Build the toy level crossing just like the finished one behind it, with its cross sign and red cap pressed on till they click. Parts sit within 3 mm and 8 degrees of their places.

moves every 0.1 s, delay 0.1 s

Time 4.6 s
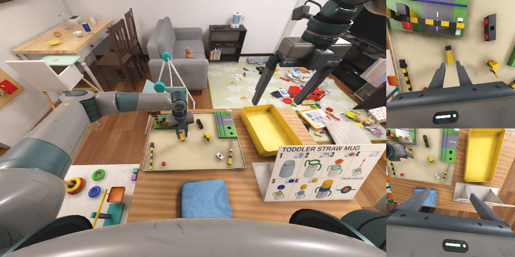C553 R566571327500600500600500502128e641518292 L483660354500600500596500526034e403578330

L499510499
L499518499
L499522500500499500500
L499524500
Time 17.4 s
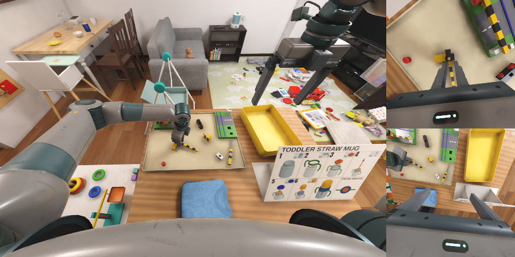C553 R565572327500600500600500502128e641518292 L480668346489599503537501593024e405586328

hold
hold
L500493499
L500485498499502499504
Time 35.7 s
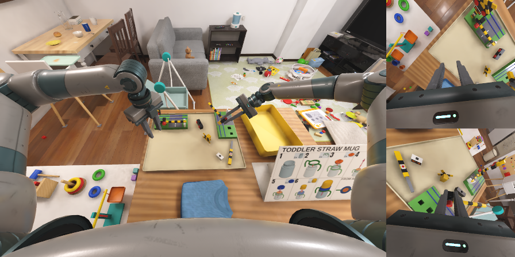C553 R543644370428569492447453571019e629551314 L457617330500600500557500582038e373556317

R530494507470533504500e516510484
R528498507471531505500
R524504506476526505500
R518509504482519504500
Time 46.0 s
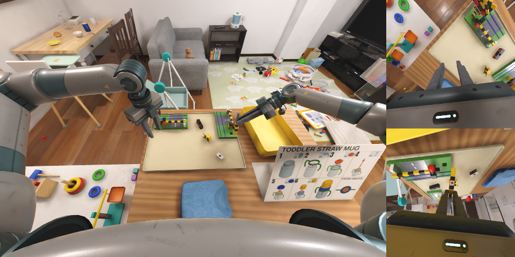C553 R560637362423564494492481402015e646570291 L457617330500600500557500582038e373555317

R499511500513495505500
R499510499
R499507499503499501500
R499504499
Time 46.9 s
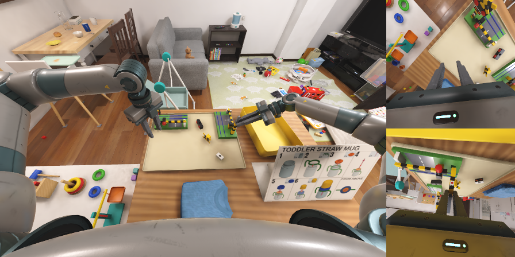C553 R560642363418557499502501400015e646576288 L457617330500600500557500582038e373555317

R499501500
R499501501
R499502502
R499502501
R499503500
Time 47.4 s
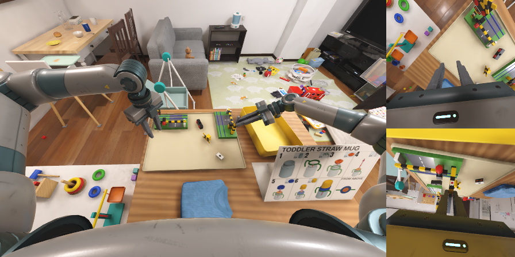C553 R560642363418557499502501400015e646577289 L457617330500600500557500582038e373555317

R499503499
R499503499
R499504499
R499505499
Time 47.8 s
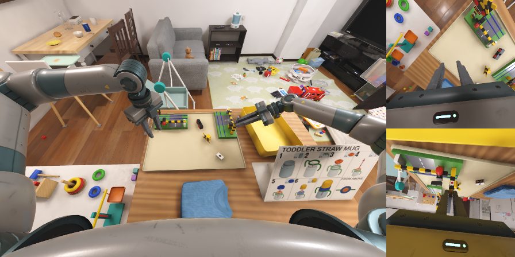C553 R560644363418557499502501400015e646577289 L457617330500600500557500582038e373555317

R499506499
R500506499
R500506499
R500506499
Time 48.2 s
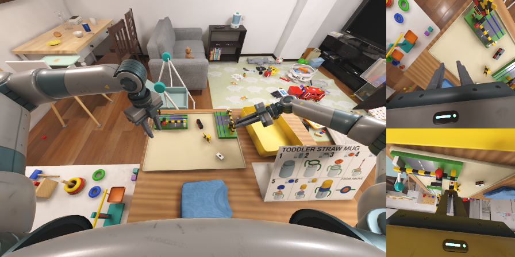C553 R560646363418557499502501400015e645578289 L457617330500600500557500582038e373555317

R499505499
R499503499
R499502499500500500515
Re497499505
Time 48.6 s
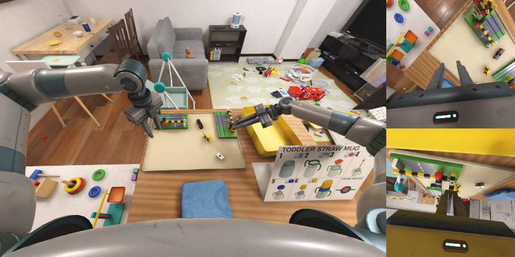C553 R560648363418557499501501400015e645579289 L457617330500600500557500582038e373555317

hold
hold
hold
hold
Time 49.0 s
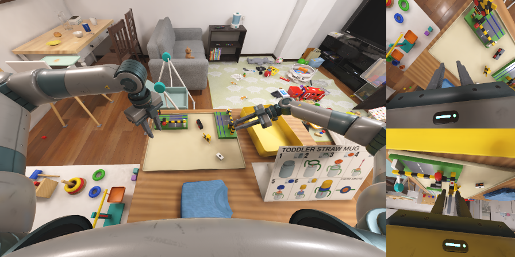C553 R560649363418557499502500400030e644579290 L457618330500600500557500582038e373556317

R507492499501500499500
R513483499501499498503
R518469500503498495500
R517457498506496491505
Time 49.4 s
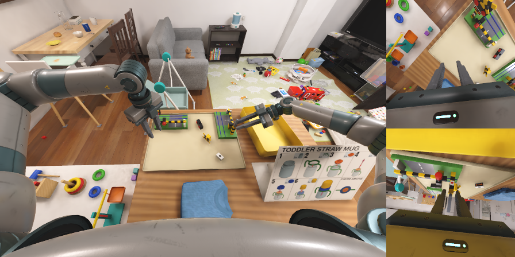C553 R562647363418558499502501400032e645578289 L457618330500600500557500582038e373556317

R512452493509493486500
R505454484511490481505
R498469470512488478500
R492487457512487477505
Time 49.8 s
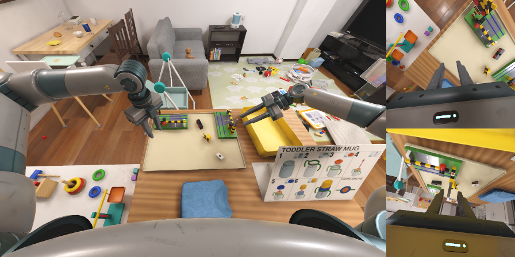C553 R566633362427569499509509401042e649568286 L457618330500600500557500582038e373556317

R486507446511486476500
R480521440510485476505e499490503
R470528442509484476500
R460532448508483476505
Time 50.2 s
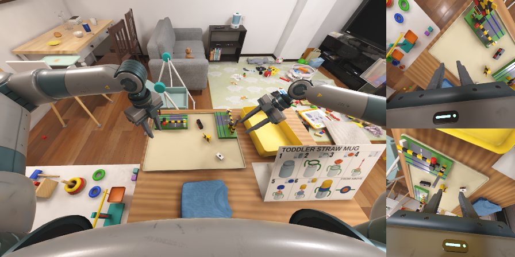C553 R562633346449586500528516405052e652561283 L457618330500600500557500582038e373556317

R450534457507482476500
R446536466506482476504
R450540474505483477500e430521576
R460544481503484478500e427523568
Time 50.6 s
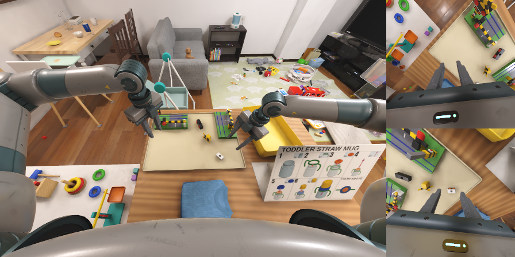C553 R548644331475597500550513414061e642564299 L457618330500600500557500582038e373556317

R474544488502487482500
R486540493501490487500
R495529496501494492500
R499519497501497496503
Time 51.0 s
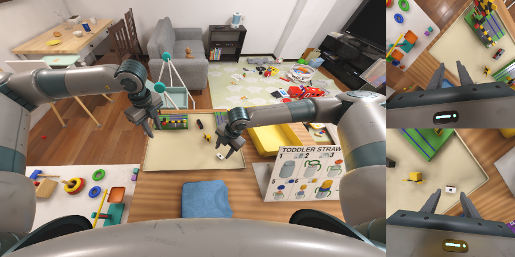C553 R537659326497600500565502424061e621571318 L457618330500600500557500582038e374556317

R500509499
hold
hold
hold
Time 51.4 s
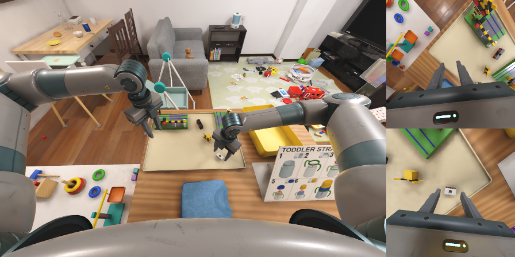C553 R537664325501600500567500426064e618574319 L457618330500600500557500582038e373556317

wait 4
R501500499
hold
hold
hold
R500502499
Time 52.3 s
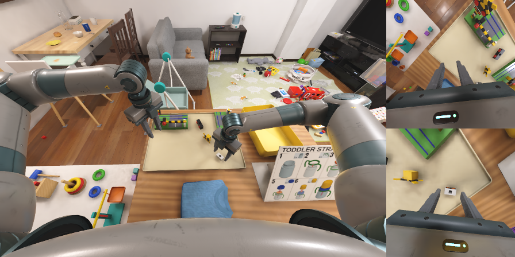C553 R537664325500600501567500426064e618574319 L457618330500600500557500582038e373556317

R500506499500500501495
R500511499
R501515500499500501496
R501516500
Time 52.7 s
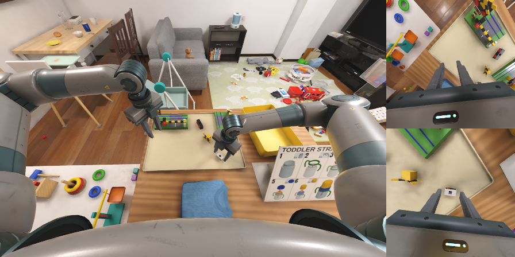C553 R537667325500600500567500426055e618576319 L457618330500600500557500582038e373556317

R500514499
R500509498
R500504499
hold
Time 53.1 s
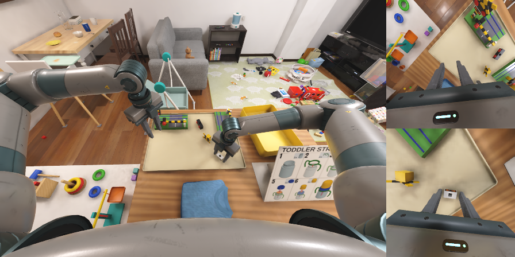C553 R537671325499600499567500426055e618579318 L457618330500600500557500582038e373556317

R500500499501500500460
R500500499500500500460
R500499499500500500461
hold
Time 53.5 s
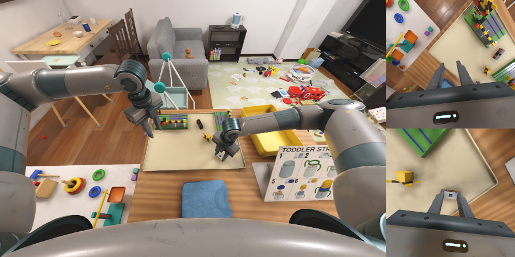C553 R537671325499600500567500426039e618579318 L457618330500600500557500582038e373556317

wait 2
R500493499
R500486499500501500500
R500473499500504500500
R500462500500507500500e504477504
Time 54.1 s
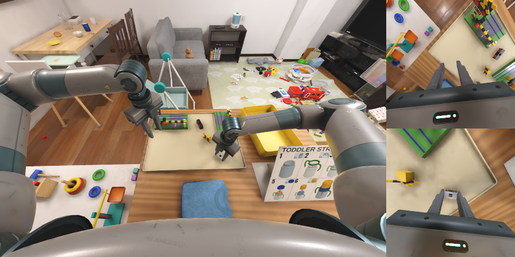C553 R537670325499600500567500426039e618578318 L457618330500600500557500582038e373556317

R501450502500511500500
R505443507500515499500
R511442517500518499500
R517445527500519499500
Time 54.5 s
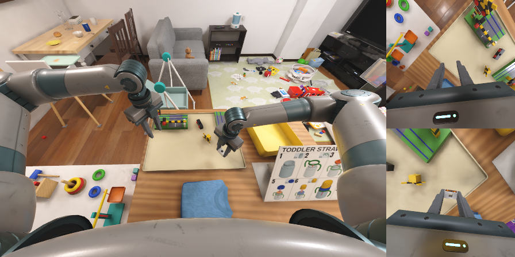C553 R537655326499600500558501419039e620569319 L457617330500600500557500582038e373556317

R524451538500520500500
R529456546500520500500
R532460552501520500500e517473489
R533462554501520500500
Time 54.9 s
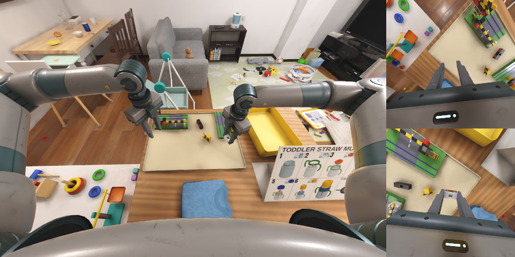C553 R544638338500600500538500408039e626559316 L457617330500600500557500582038e373556317

R531466552501520500500
R529473547501519500500
R524485538501517500500
R518495529501514500500
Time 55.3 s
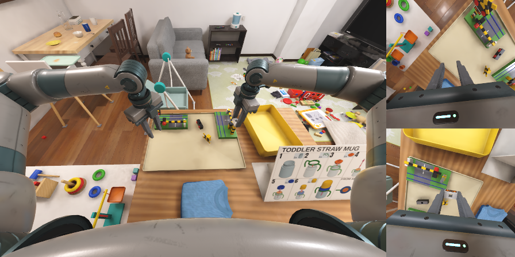C553 R555627355499600500516500401039e629552313 L457618330500600500557500582038e373556317

R511504517501509500500
R505509508501505499500
R502510502
R500508500
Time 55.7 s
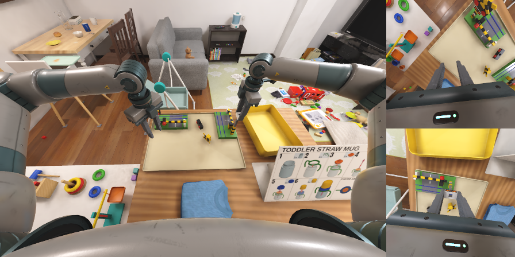C553 R560627363499600501504501400039e630552313 L457618330500600500557500582038e373556317

hold
hold
hold
hold
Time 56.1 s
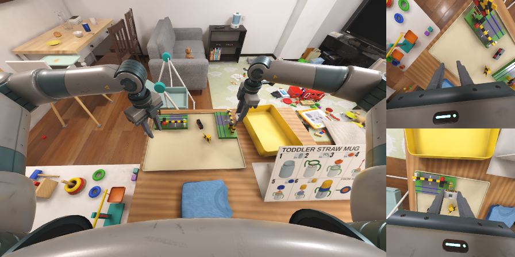C553 R560629363500600501503501400039e629553313 L457618330500600500557500582038e373556317

R500501498
R500503499500501501500
R500505499
R500505499
R499504499500500500500
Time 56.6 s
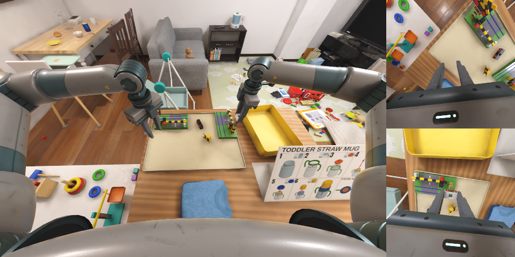C553 R560630363499600501502501400039e630554313 L457618330500600500557500582038e373556317

R499504499
R499504499
R500505499
R500505499
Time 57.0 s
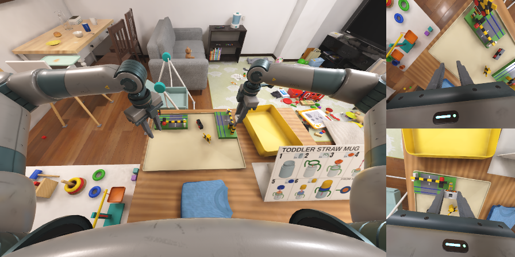C553 R560632363499600501502501400039e629555313 L457618330500600500557500582038e373556317

R500506499
R500506499
R499506499
R499506499
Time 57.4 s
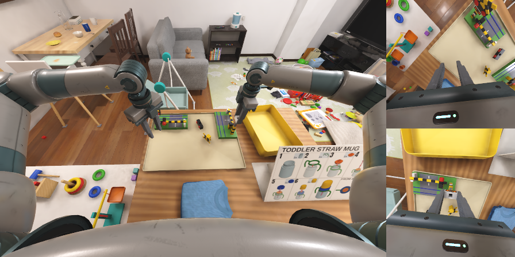C553 R560634363499600501502501400039e629556313 L457618330500600500557500582038e373556317

R499506499
R500506499
R500506499
R500506499
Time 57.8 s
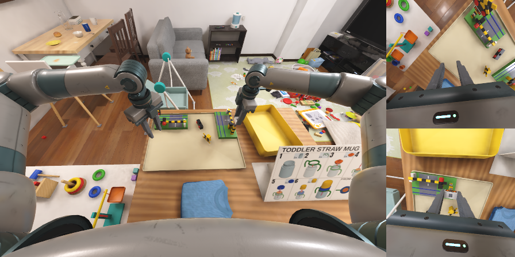C553 R560637363499600501502501400039e629558313 L457618330500600500557500582038e373556317

R500506499
R500506499
R500506499
R499506499e496502503
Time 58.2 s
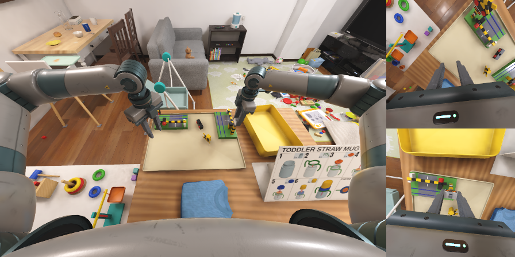C553 R560639363499600501502501400039e629559313 L457618330500600500557500582038e373556317

R499506499e496502503
R500506499e496502503
R500506499e497504502
R500506499e497504502
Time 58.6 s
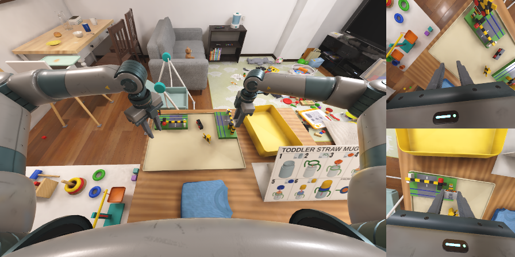C553 R560642363499600501502501400039e628560314 L457618330500600500557500582038e373556317

R500505499
R500505499
R500506499
R500506499
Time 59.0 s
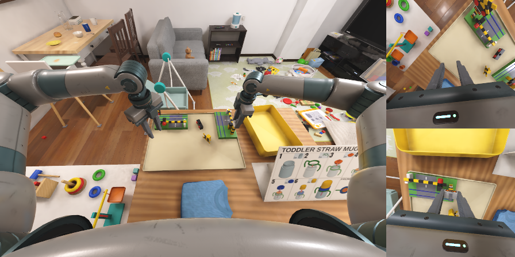C553 R560644363499600501502501400039e628561314 L457618330500600500557500582038e373556317

R499506499
R500505499
R500504499
R500502499500500500515
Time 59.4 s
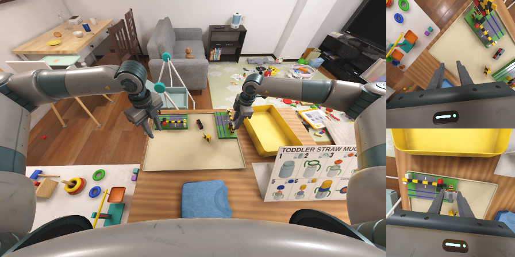C553 R560646363499600501502501400039e628562314 L457618330500600500557500582038e373556317

hold
hold
hold
hold
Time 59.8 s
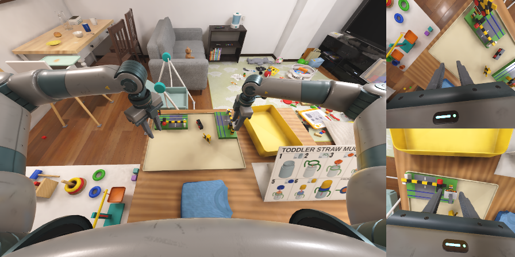C553 R560647363499600501502501400054e628562314 L457618330500600500557500582038e373556317

hold
R500489499
R499478499500500500503
R496469501500499500500
R490468503500498500505
R478477508500496500500
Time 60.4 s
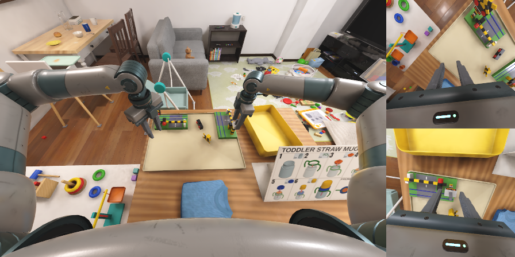C553 R560642363499600501502501400057e628560314 L457618330500600500557500582038e373556317

R467490513500494500507
R454506519500492500500
R444518523500491500508e448510534
R438525525500490499500
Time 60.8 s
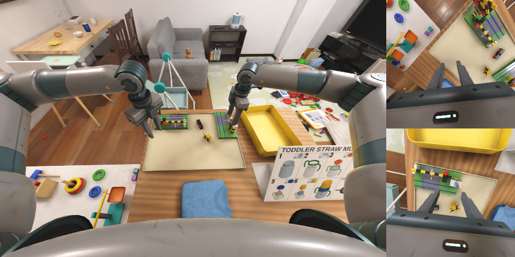C553 R550637367499600501508501400068e621558320 L457618330500600500557500582038e373556317

R436528526500490499508
R437529525500489500500
R439529525501489500507
R445531522501490500500
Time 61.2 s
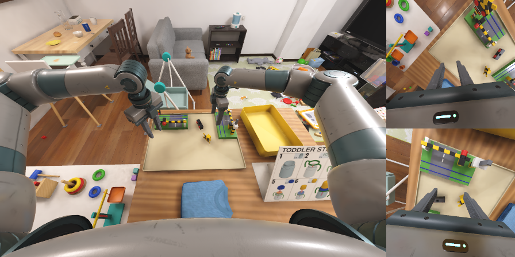C553 R530646376500600499520499402084e600563331 L457618330500600500557500582038e373556317

R453533519501491500500
R466533514501492501500
R479531509501494501500
R490523504
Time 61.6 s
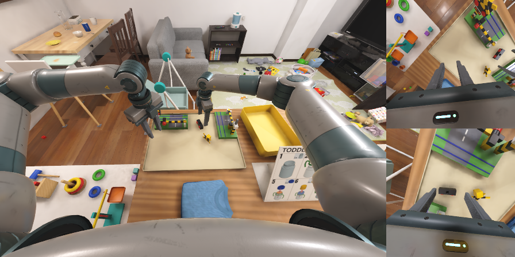C553 R513657383500600499531499405091e582570336 L457618330500600500557500582038e374556317

R497515501501499500503
R499507500
hold
hold
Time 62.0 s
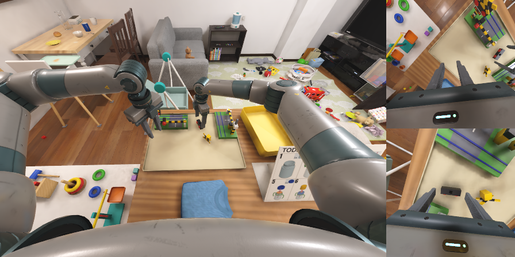C553 R510663385500600499533500406094e577574336 L457618330500600500557499582038e373556317

hold
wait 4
R501502498
R501505498500499500495
R501510498
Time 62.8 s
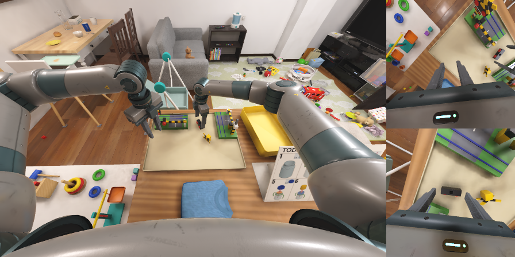C553 R510664385500600500533500406094e577574336 L457618330500600500557500582038e373556317

R501514498501499500496
R501516498
R501514499
R501509499
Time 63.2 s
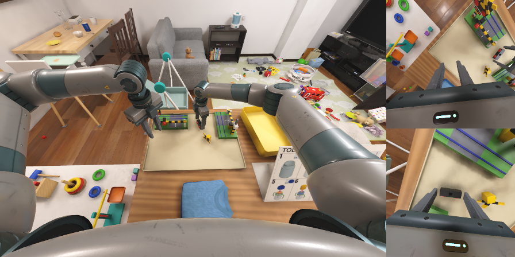C553 R511668384500600500534500406085e577577336 L457618330500600500557500582038e373556317

hold
hold
R500499499500500500460
R500499499500500500460
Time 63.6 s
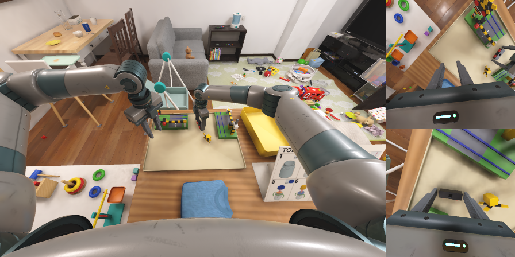C553 R511671384500600501534501406085e577578335 L457618330500600500557500582038e373556317

R500499499500500500460
hold
hold
R501499499
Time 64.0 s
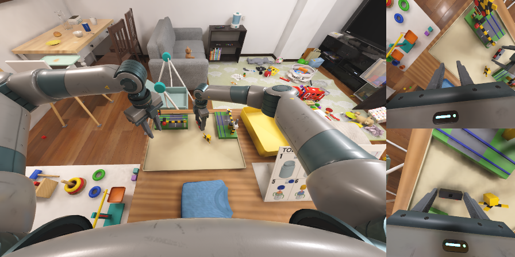C553 R511671384500600500534500406074e576578335 L457618330500600500557500582038e373556317

R501499499500500500490
R501499499500500500490
R501499499500500500490
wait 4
R501493499500501500500
R501487499500503500500
R500478499500509501500
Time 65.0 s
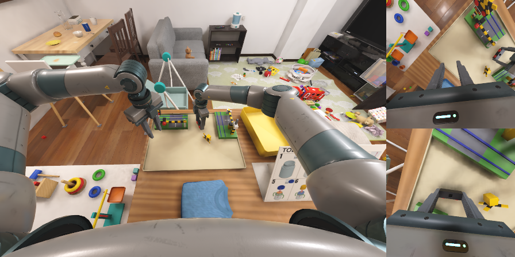C553 R511671384500600500534500406069e577578335 L457618330500600500557500582038e373556317

R500472499500517501500
R500465499500528501500
R501461499500537500500
R501460498499543500500
